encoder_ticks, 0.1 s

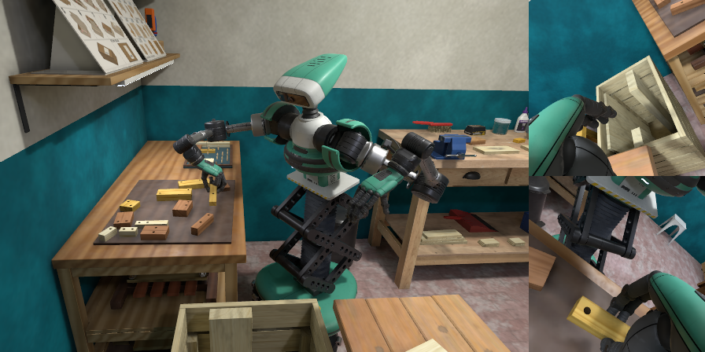R joints 90 39 -75 87 117 -104 -97, 460 -126 71, 0 0 -100, -87 49 0, 22, tips 15 27 124, 24 63 126, 6 64 125, -9 40 59, -21 40 54. L joints 138 128 -87 120 103 -93 -21, 294 494 200, 1 -1 -100, -95 31 -2, 96, tips 15 12 123, 21 -106 124, 4 -106 125, -13 -107 122, -28 -104 102. Torso joints 171. Base. Camera 1024 1011 649, -54 -75 -38, -82 57 3
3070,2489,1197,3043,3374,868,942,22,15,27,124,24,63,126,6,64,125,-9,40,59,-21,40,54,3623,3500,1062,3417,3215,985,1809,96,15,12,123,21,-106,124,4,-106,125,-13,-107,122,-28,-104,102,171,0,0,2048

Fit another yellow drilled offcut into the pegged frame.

3058,2636,1222,3160,3415,892,998,7,16,44,119,22,53,123,5,55,122,-9,41,58,-21,40,52,3623,3501,1063,3419,3215,984,1811,96,15,12,123,21,-106,124,4,-106,125,-13,-107,122,-28,-104,102,171,0,0,2048
